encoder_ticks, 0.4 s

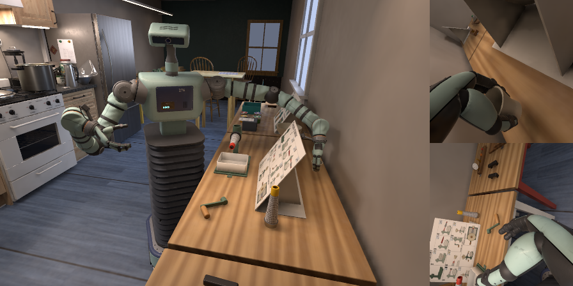R joints 13 32 27 122 131 -114 130, 391 -243 274, -5 100 1, 70 4 -72, 70, tips 13 -2 105, 20 81 105, 5 81 105. L joints 56 79 -85 45 -35 57 70, 498 601 66, 8 11 -99, -78 62 0, 25, tips 13 -20 104, 21 -57 105, 5 -59 105. Torso joints 266. Base. Camera 1311 -215 598, -87 31 -37, 33 94 2
2198,2408,2356,3439,3537,746,3522,70,13,-2,105,20,81,105,5,81,105,2684,2948,1085,2559,1649,2697,2849,25,13,-20,104,21,-57,105,5,-59,105,266,0,0,2048

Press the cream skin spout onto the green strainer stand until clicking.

2198,2407,2356,3438,3537,746,3522,70,13,-2,105,20,81,105,5,82,105,2824,3043,1028,2675,1515,2736,2981,10,17,-53,90,18,-40,100,4,-41,98,266,0,0,2048
